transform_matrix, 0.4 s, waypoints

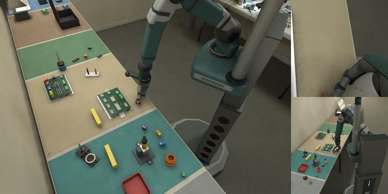R 352 307 11, -14 58 -80, 19 -78 -60, 10, tips 17 13 125, 20 36 109, 5 40 64. Base. Camera -47 902 849, 35 -57 -75, -85 -53 1
matrix: 0.972 0.188 -0.141 0.352 0.235 -0.776 0.585 0.307 0.000 -0.602 -0.799 0.011; gripper: 0.010; thumb: 0.017 0.013 0.125; index: 0.020 0.036 0.109; middle: 0.005 0.040 0.064
base: 0.000 0.000 0.000

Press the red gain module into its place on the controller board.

matrix: 0.999 -0.035 0.027 0.348 -0.044 -0.798 0.601 0.308 0.000 -0.602 -0.799 0.010; gripper: 0.008; thumb: 0.018 0.016 0.125; index: 0.020 0.037 0.110
